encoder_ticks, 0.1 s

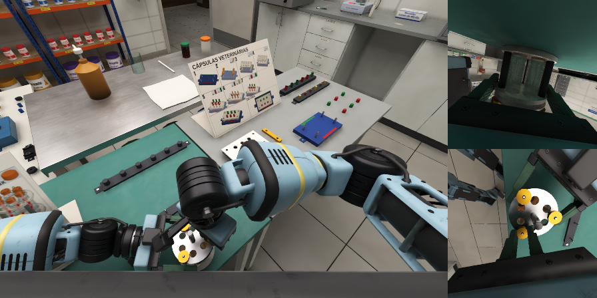R joints 81 7 -85 116 -109 101 144, 276 34 101, 0 0 -100, 61 80 0, 21. L joints 68 61 -106 123 -3 17 -134, 272 75 61, 3 -97 -26, 100 3 1, 94. Torso joints 498. Base. Head 0 47. Camera 120 0 562, 68 0 -73, 0 -100 0
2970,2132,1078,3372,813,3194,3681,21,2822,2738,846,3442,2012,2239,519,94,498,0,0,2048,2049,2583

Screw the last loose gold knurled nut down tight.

2942,2130,1105,3370,799,3221,3906,0,2820,2738,847,3442,2012,2238,518,84,498,0,0,2048,2049,2583
